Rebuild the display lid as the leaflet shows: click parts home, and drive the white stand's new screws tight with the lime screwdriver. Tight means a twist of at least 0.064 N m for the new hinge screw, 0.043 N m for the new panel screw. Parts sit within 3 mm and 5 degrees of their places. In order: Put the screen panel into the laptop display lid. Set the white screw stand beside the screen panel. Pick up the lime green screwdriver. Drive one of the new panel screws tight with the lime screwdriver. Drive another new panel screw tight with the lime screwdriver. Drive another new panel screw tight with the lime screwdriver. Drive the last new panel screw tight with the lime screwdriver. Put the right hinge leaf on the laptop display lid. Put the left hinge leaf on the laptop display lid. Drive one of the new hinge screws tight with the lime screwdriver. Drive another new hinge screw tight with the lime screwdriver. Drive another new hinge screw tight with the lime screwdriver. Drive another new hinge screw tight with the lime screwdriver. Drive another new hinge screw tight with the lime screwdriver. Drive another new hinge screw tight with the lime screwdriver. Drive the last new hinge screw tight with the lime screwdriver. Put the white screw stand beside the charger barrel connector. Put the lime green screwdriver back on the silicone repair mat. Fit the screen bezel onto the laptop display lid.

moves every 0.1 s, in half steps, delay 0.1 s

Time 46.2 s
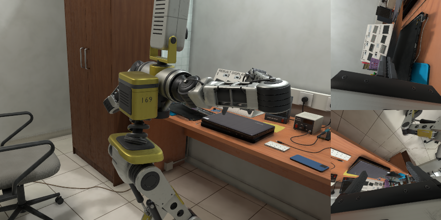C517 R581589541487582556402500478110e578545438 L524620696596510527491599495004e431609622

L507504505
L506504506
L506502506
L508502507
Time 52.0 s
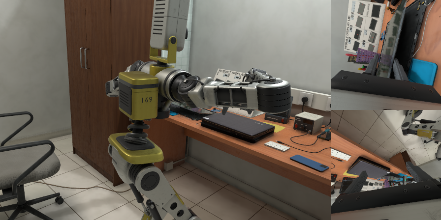C517 R581589541488582556402500478110e578545439 L529627706584539538469591474040e430580645

L502520501473498528500
L501522503472498530500
L499522502472498530500
L499518502472500530500
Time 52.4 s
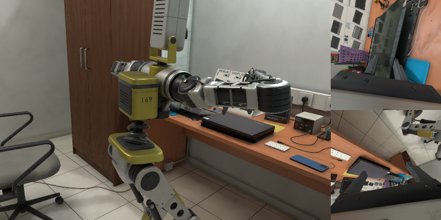C517 R581589541488582556402500478110e578545439 L530632706573563528451576456040e441558656

L499516502472500530500
L500512500475498529500
L499508497478498526500
L494504494483500517500
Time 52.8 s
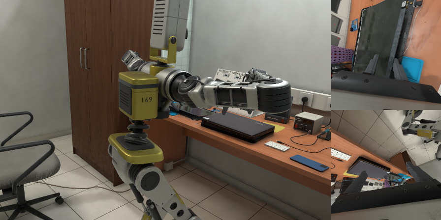C517 R581589541488582556402500478110e578545439 L530635706557581514438553443040e455547661

L488500491490500509500
L490498492
L494498494
hold
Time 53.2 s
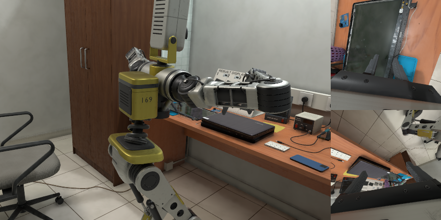C517 R581589541488582556402500478110e578545439 L528635704551585508435545439040e456546661

L498500499
hold
hold
L500490500502502501520
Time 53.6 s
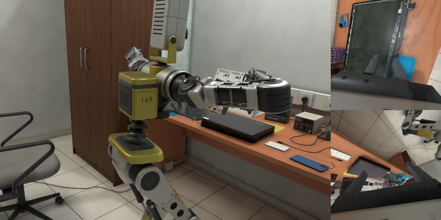C517 R581589541488582556402500478110e578545439 L528635704551585509435545439040e456546661

L500478500506508502500
L500470500517526506500
L500470500531544509500
L498478499544566514500
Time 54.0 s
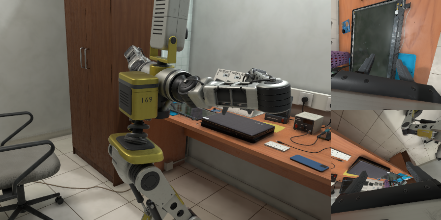C517 R581589541487582556402500478110e578545439 L528629704550586510423549459060e454543660

L498486499553582519500e487498495
L497492501558588523500e489500496
L498494499558590523500e494498498
L498494499555592524500
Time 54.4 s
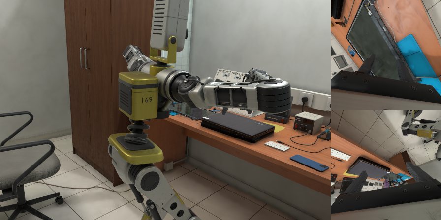C517 R581589541487582556402500478110e578545439 L527627704544588516413538533060e452542659

L499494502554592526500
L500494500554594528500
L498494499550594531500
L498492499550594533500
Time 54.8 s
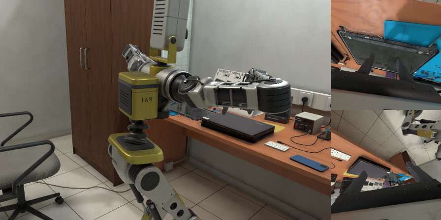C517 R581589541488582556402500478110e578545439 L527626704539589522455497589060e452541659

L497492501547594534500
L497492501546594536500
L498494499544594537500
L498494499543594539500
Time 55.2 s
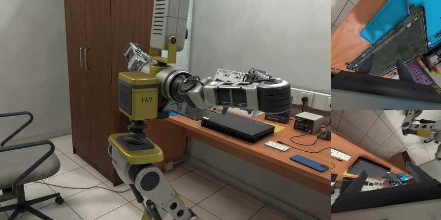C517 R581589541488582556402500478110e578545439 L526624704533590529528462588060e453538658

L498494499541594540500
L497492501540594542500
L498494499539594544500
L498494499537594545500
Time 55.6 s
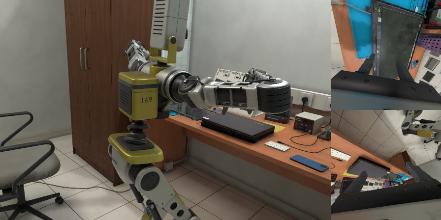C517 R581589541488582556402500478110e578545439 L526623704527590535586461532060e457534658

L498494499534592546500
L498494499530586545500
L498494499525576541500
L497494501517554530500
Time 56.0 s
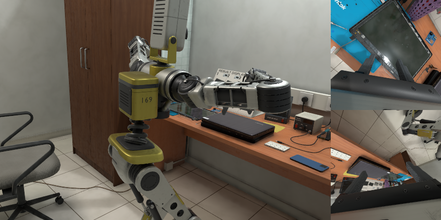C517 R581589541488582556402500478110e578545439 L525621704522589540594492466060e462529657

L499496502510532519500
L500498500505516508500
hold
L500500500500500500500
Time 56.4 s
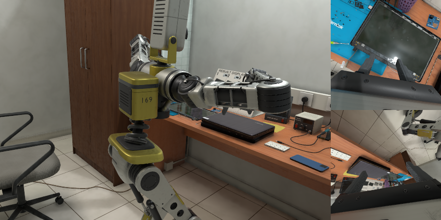C517 R581589541488582556402500478110e578545439 L525621704520589541587502451060e463527657

hold
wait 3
L502508505
L505520510
L508534518
